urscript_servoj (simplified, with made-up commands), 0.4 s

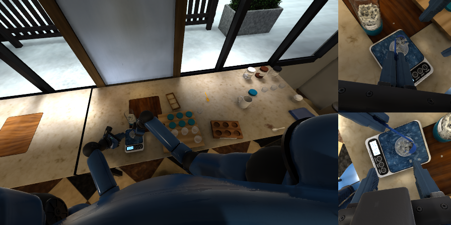R joints -36 15 87 17 -83 -43, 460 140 159, 8 42 -91, 98 -18 0, 66. L joints 25 -11 107 41 -76 107, 463 236 150, 55 -45 -70, -68 -73 -7, 6. Torso joints 770. Base. Head -10 57. Camera 98 -11 923, 53 -10 -84, -18 -98 0
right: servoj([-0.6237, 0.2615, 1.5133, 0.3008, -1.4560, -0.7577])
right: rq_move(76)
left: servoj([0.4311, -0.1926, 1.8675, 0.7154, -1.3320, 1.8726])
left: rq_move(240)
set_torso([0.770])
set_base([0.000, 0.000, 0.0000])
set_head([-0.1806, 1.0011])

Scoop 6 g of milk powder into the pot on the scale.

right: servoj([-0.6245, 0.2612, 1.5141, 0.3002, -1.4561, -0.7569])
left: servoj([0.4053, -0.1828, 1.8888, 0.6638, -1.3547, 1.9238])
left: rq_move(255)
set_base([0.000, 0.000, -0.0002])
set_head([-0.1806, 1.0000])
